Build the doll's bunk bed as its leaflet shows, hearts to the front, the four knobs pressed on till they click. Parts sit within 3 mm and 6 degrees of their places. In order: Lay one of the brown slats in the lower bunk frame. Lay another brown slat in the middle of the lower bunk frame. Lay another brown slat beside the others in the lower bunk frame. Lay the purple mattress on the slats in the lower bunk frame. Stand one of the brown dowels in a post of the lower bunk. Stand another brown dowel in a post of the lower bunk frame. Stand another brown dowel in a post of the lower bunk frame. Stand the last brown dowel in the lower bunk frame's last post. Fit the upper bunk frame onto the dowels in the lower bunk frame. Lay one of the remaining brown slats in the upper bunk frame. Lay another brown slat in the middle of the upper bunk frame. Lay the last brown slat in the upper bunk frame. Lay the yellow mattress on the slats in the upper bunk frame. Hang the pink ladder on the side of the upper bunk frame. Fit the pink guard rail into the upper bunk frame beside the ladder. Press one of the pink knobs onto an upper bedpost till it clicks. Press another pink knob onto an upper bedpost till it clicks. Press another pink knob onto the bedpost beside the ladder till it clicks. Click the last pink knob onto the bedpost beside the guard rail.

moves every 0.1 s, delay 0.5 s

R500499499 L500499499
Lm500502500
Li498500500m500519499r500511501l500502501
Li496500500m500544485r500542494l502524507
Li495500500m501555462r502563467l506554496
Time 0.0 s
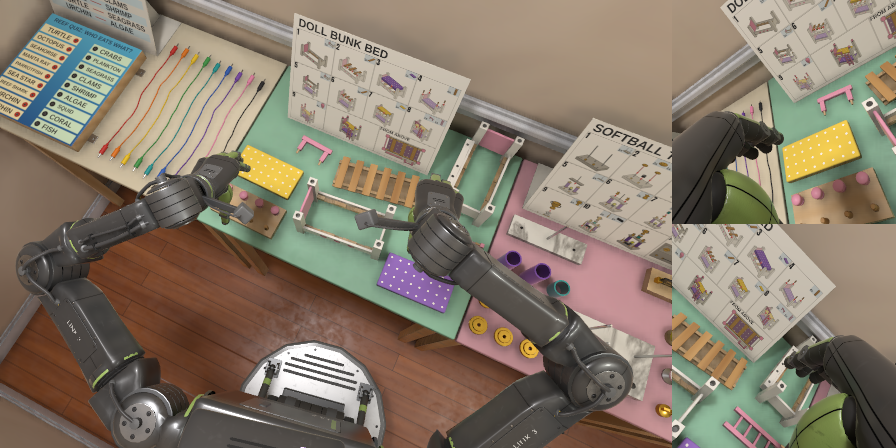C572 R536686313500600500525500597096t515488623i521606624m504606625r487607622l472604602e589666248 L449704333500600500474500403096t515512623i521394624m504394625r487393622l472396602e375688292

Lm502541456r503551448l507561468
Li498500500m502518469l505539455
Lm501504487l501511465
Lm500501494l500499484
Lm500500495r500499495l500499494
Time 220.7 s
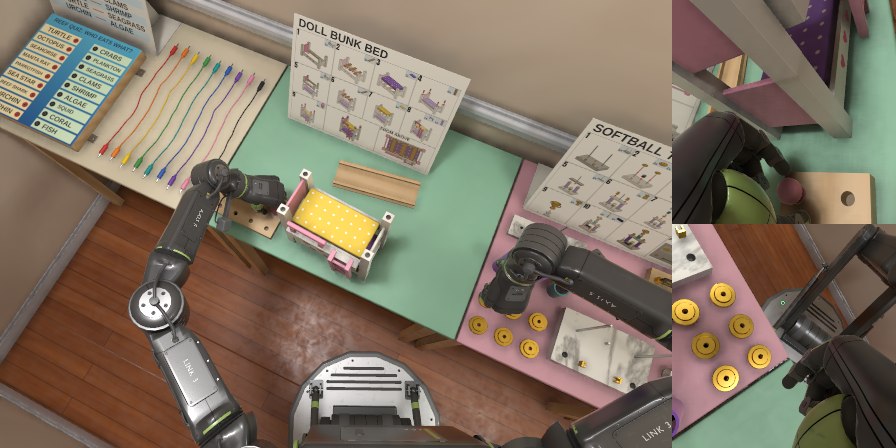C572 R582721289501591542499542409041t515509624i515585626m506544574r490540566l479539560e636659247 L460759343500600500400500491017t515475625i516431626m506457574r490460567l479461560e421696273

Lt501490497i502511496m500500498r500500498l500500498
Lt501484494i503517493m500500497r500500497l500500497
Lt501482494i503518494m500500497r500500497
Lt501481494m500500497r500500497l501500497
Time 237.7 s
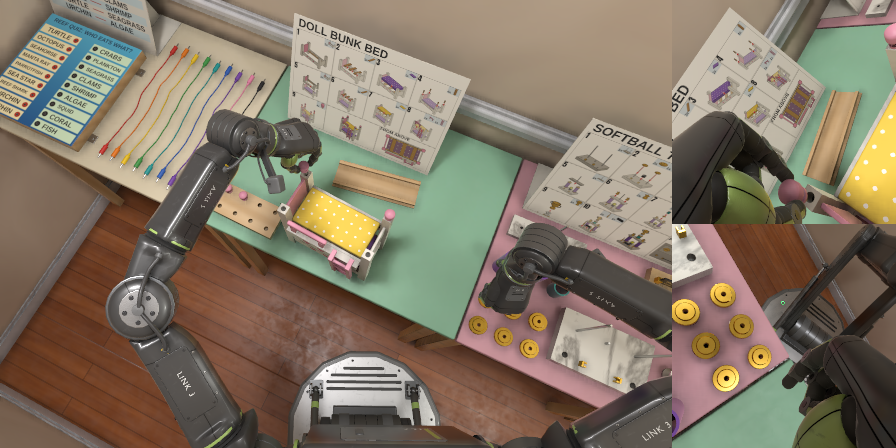C572 R582721289501591542499542409041t515509624i515585626m506544574r490540566l479539560e636659247 L483702347499600500414499449007t515469624i516439626m507455563r490458556l478459551e428664271

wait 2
L500500500t503477492i504525489r500499500
L501502501498501499500t504471488i506531485
L502503500496501498500t504470488i504532484
L502504500i502531484
L501504499t507469487
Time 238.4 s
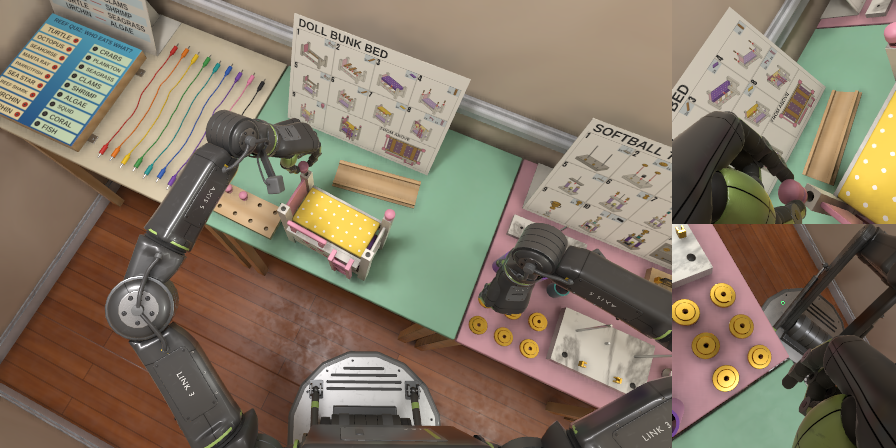C572 R582721289501591542499542409041t515509624i515585626m506544574r490540566l479539560e636659247 L483703347499600500414499449007t515469624i516439626m507455563r490458556l478459551e428664271

L499504499
L499505499
L500505499
L500505498
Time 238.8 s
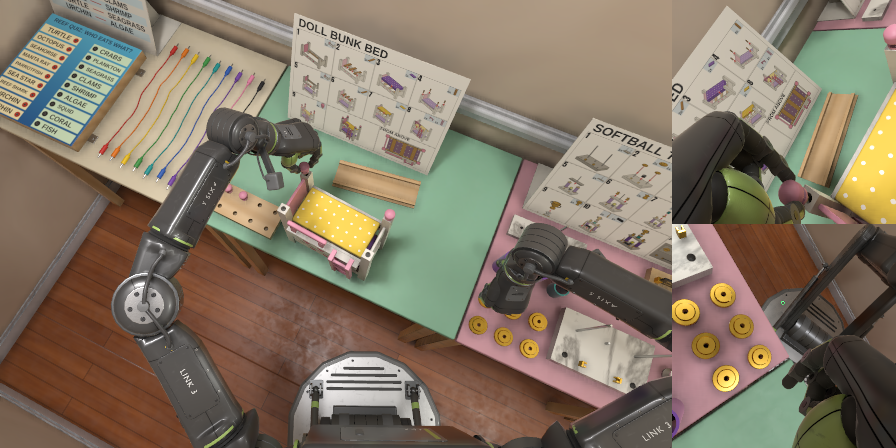C572 R582721289501591542499542409041t515509624i515585626m506544574r490540566l479539560e636659247 L484704348501600496414499450007t514469624i517440625m507455563r490457556l478459551e429666273

L500503498
hold
Li505530486
hold
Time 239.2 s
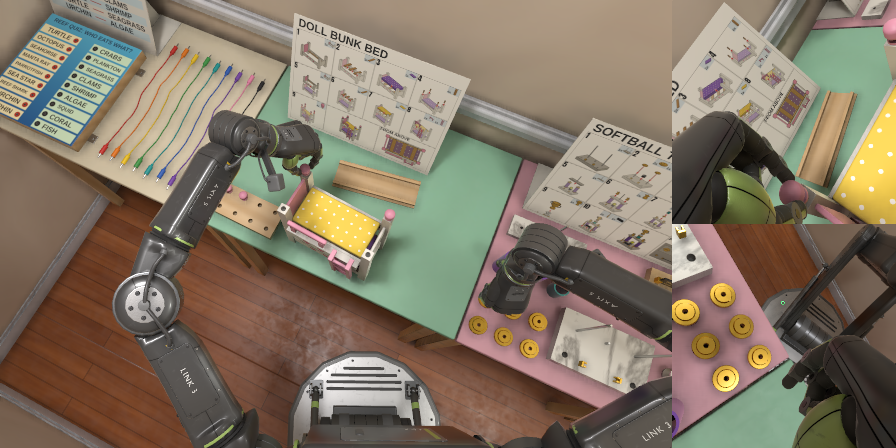C572 R582721289501591542499542409041t515509624i515585626m506544574r490540566l479539560e636659247 L484707348501600496414499450007t516469624i516440625m507455563r490457556l478459551e429667273

hold
L499502499
L499506499
L500509499
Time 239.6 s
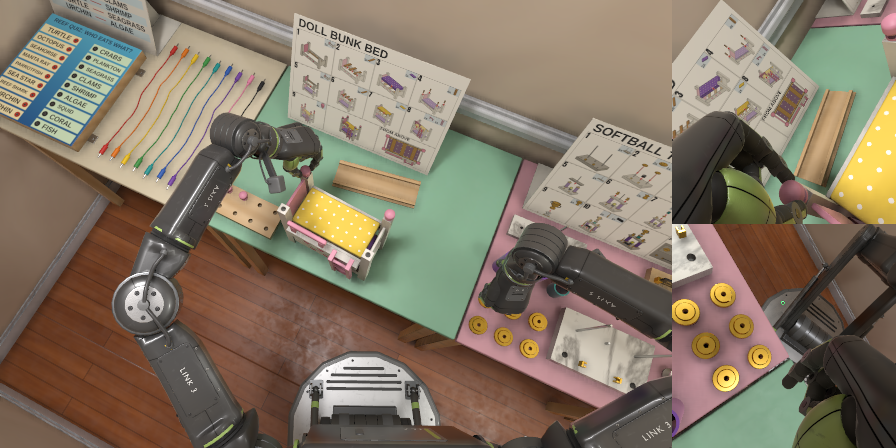C572 R582721289501591542499542409041t515509624i515585626m506544574r490540566l479539560e636659247 L484708348501600496414499450007t516469624i516440625m507455563r490457556l478459551e428667273

L500513499
L499514499
Lt503469487i506530485
L499508499
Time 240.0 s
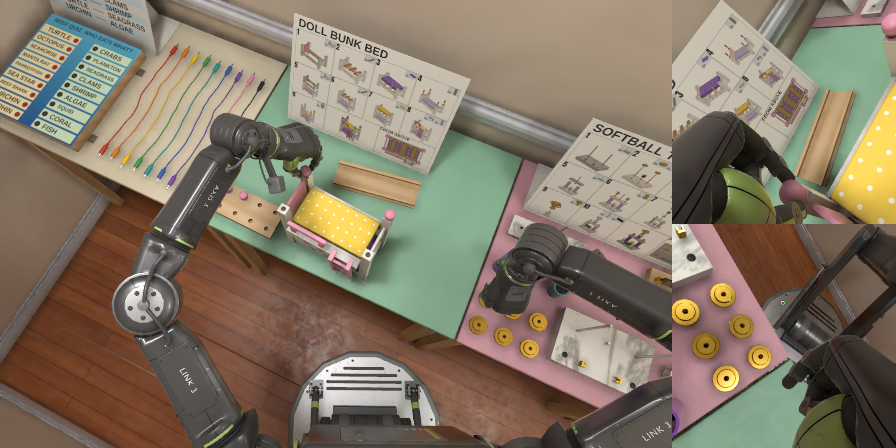C572 R582721289501591542499542409041t515509624i515585626m506544574r490540566l479539560e636659247 L484708348501600497414500450007t516469624i516440625m507455563r490457556l478459551e428668273

L499501499
L499499499
L499499499t503471488i506529486
Lt501485496i502515495
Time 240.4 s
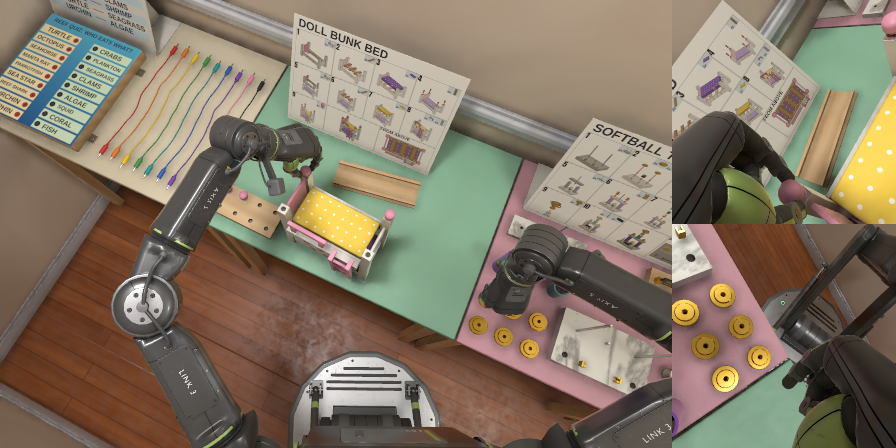C572 R582721289501591542499542409041t515509624i515585626m506544574r490540566l479539560e636659247 L484708348502600497414500449007t516469624i516440625m507455563r490457556l478459551e428668273

Lt499500500i500499500
Lt500502500i500498500
Lt500504500i500496500
Lt500507500i500492500m500501503r500501502l500501501
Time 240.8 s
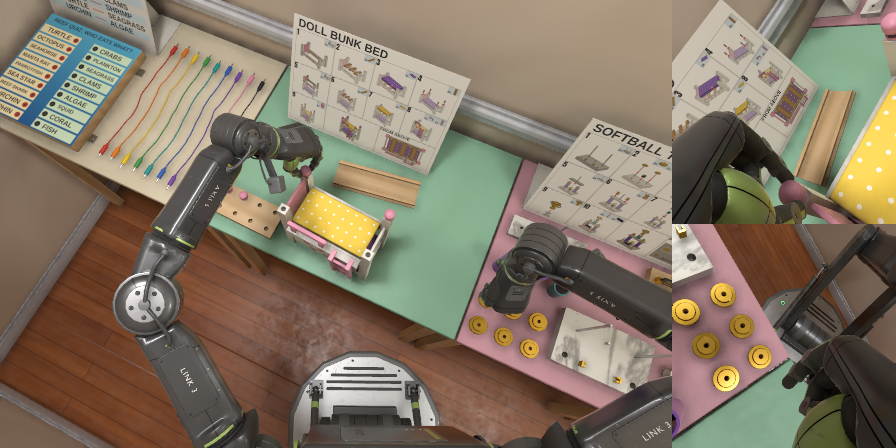C572 R582721289501591542499542409041t515509624i515585626m506544574r490540566l479539560e636659247 L484708348501600496414499450007t515469624i516440625m507455563r490457556l478459551e428668273

L500499499i499492500m500500504r501503504l500501503
Lt500502500i500495500m500503506r500502506l501503504
Li500499500m499501507r500501503l501501505
Li500501500m499500506r500500502
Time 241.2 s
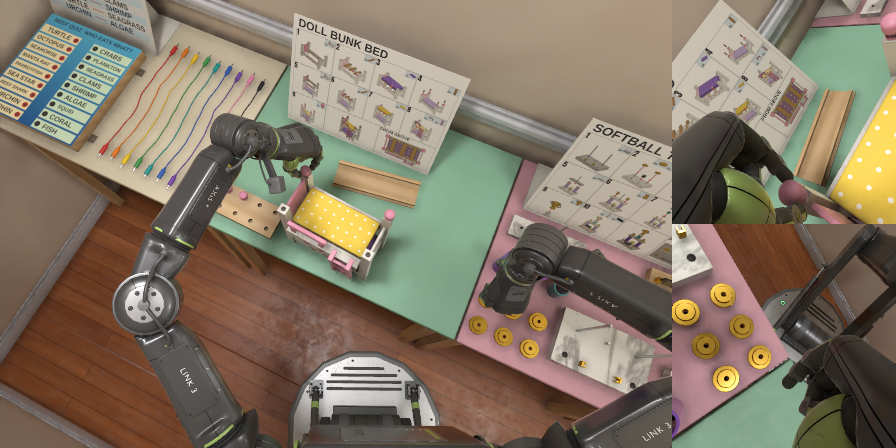C572 R582721289501591542499542409041t515509624i515585626m506544574r490540566l479539560e636659247 L484708348501600496414499450011t515472624i515437626m507455563r490457556l478459551e428668273

Lm500499505r500500502l500500502
Lm500500502l500500502
Lm500500502r500500502
Lr500500502l500500502
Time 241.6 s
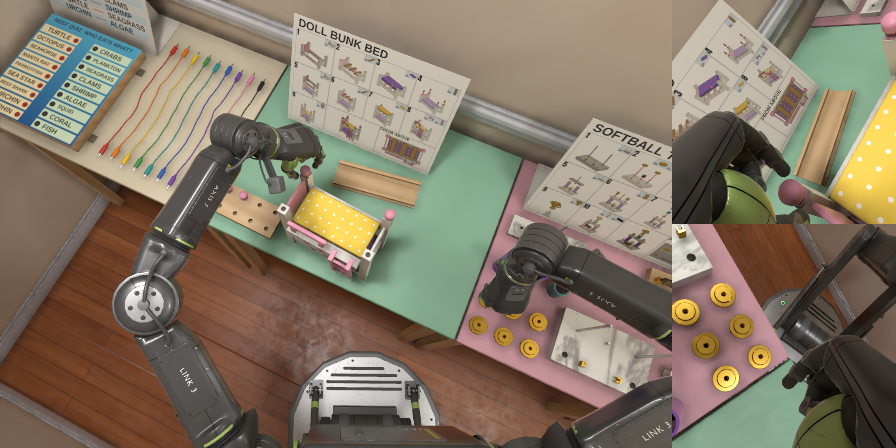C572 R582721289501591542499542409041t515509624i515585626m506544574r490540566l479539560e636659247 L484708348501600496414499450018t515476624i515430626m507458569r490460561l479461555e428668273

L499493499r500500502
L499485500r500500502
L495481500
L490481500
L480488502500499500500
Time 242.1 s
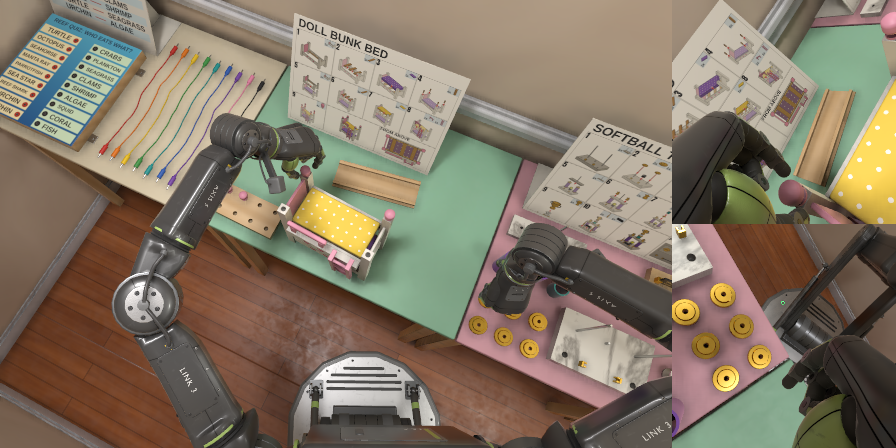C572 R582721289501591542499542409041t515509624i515585626m506544574r490540566l479539560e636659247 L484708348501600496414499450017t515476624i515430626m506457574r490460564l478461558e428668273

L470498504501499500500t500501500i500499500
L461510505501499500500t500502500i500498500
L456519506501498501500
L454526506
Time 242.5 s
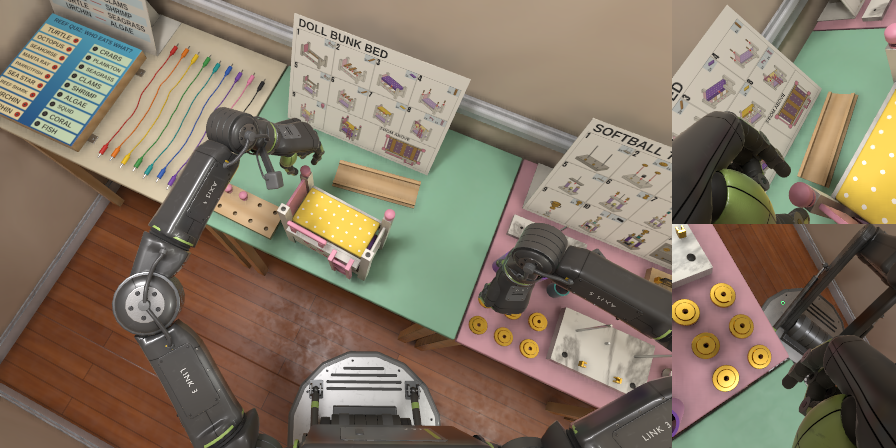C572 R582721289501591542499542409041t515509624i515585626m506544574r490540566l479539560e636659247 L482702348501600496414499450017t515476624i515430626m506457574r490460566l478461559e429665273

L456529505501498500500t500501500
L459532505501498500500
L463535505501498501500
L468540504501498501500
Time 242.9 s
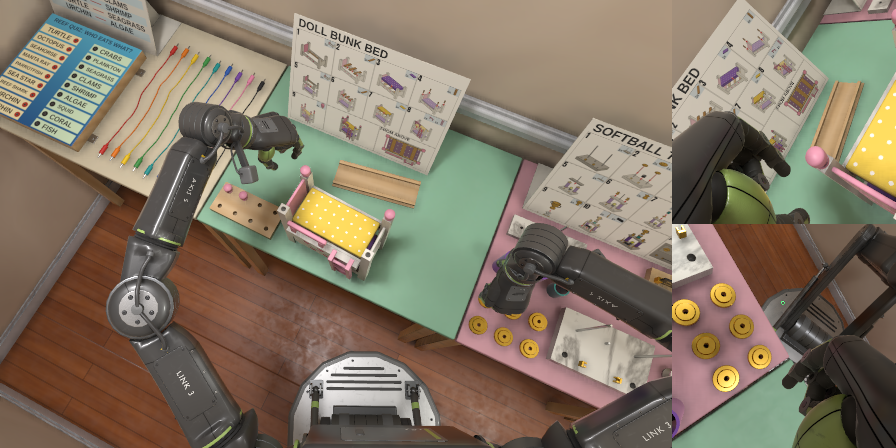C572 R582721289501591542499542409041t515509624i515585626m506544574r490540566l479539560e636659247 L468703350501600497414500448019t515477624i515429626m506457574r490460566l478461559e424669271

L473544503501498501500
L479545502501498501500
L486546500
L492539500501499500500
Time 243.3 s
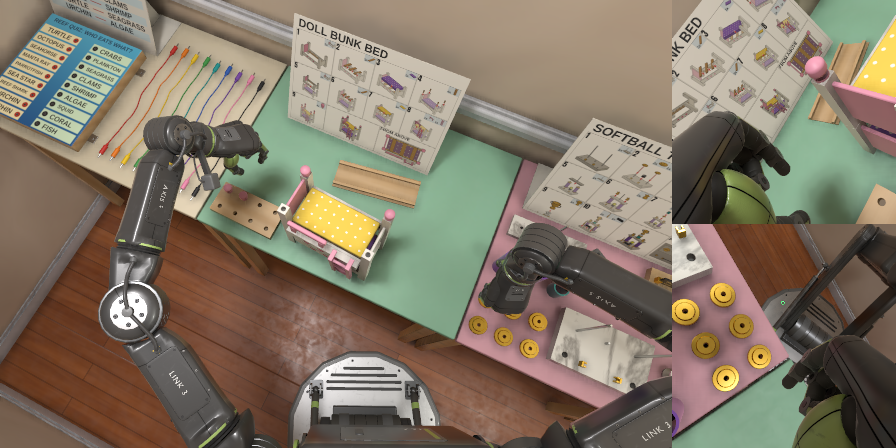C572 R582721289501591542499542409041t515509624i515585626m506544574r490540566l479539560e636659247 L449717354501600498416500446021t515478624i515428626m506457575r490460566l478461559e420677270

L497527500501499500500
L499514499
L500504498
hold
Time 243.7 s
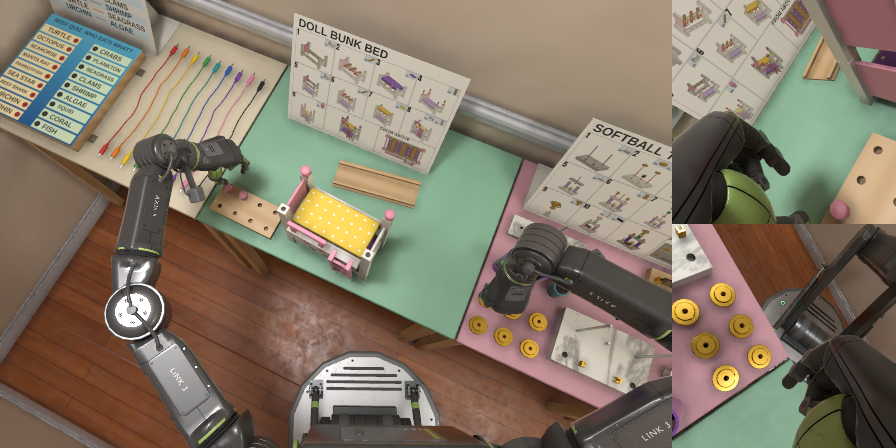C572 R582721289501591542499542409041t515509624i515585626m506544574r490540566l479539560e636659247 L438737355500600499418500443021t515478624i515428626m506457575r490460566l478461559e417688270

hold
hold
hold
hold
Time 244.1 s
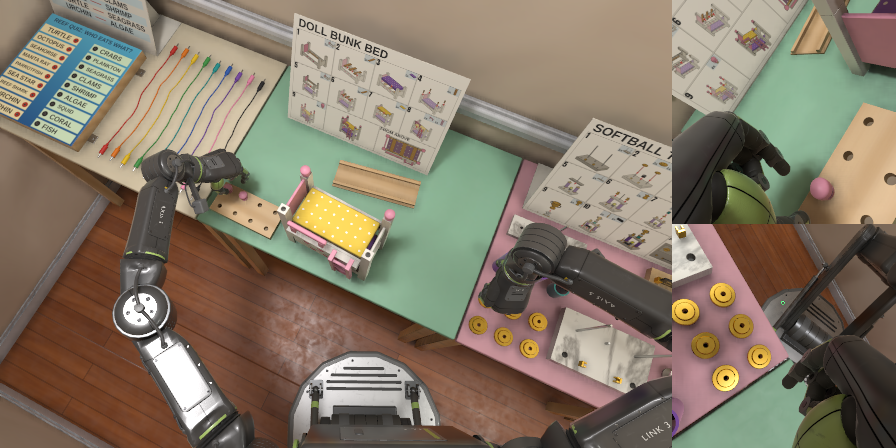C572 R582721289501591542499542409041t515509624i515585626m506544574r490540566l479539560e636659247 L437748356500600500418500443021t515478624i515428626m506457575r490460566l478461559e417692270

L502498499
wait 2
L501500499
L502504498
L504510496e499501498
L505516494
